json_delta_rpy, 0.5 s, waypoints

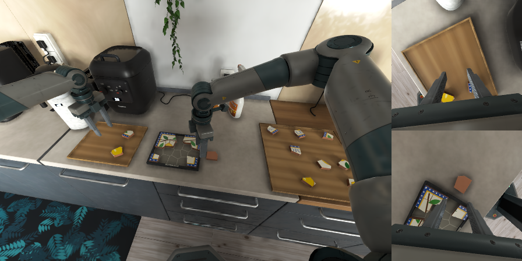R 524 -68 68, 0 0 -100, -99 -15 0, 56. L 683 372 72, 0 0 -100, 86 -51 0, 56. Base. Head -6 46. Camera 137 -7 587, 69 -7 -72, -10 -99 0

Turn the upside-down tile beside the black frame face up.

{"right": {"position": {"x": -2.6, "y": -64.4, "z": -24.3}, "rotation": {"roll": -0.3, "pitch": 0.0, "yaw": -21.2}}, "left": {"position": {"x": 0.2, "y": -0.3, "z": -0.2}}, "base": {"forward": 0.0, "left": 0.1, "turn_left": 0.0}, "head": {"pan": 0.1, "tilt": 0.0}}
